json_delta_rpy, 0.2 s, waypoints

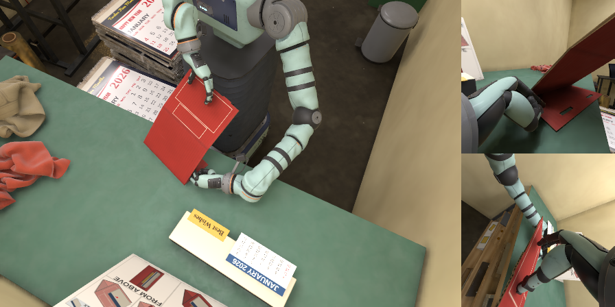R 366 154 180, 27 0 -96, 25 97 7, 79, tips 11 -7 104, 18 85 105, 3 86 106. L 525 248 9, -18 -81 -56, -87 40 -30, 0, tips 17 -37 68, 14 -43 106, 6 -34 60. Base. Camera 769 545 904, -36 -24 -90, -60 80 2

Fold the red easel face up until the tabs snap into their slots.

{"right": {"position": {"x": 4.1, "y": -4.3, "z": -8.4}, "rotation": {"roll": 8.0, "pitch": 2.6, "yaw": -9.8}, "thumb": {"thumb_x": 1.3, "thumb_y": 0.4, "thumb_z": 0.8}, "index": {"index_x": 0.3, "index_y": 0.9, "index_z": -0.5}}, "left": {"position": {"x": 1.2, "y": -1.3, "z": -10.3}, "rotation": {"roll": 1.2, "pitch": 0.4, "yaw": -0.4}, "thumb": {"thumb_x": 0.0, "thumb_y": -0.1, "thumb_z": 0.1}, "index": {"index_x": -0.6, "index_y": 4.5, "index_z": -1.7}, "middle": {"middle_x": -0.2, "middle_y": -2.9, "middle_z": 3.3}}, "base": {"forward": 0.1, "left": 0.0, "turn_left": 0.0}}
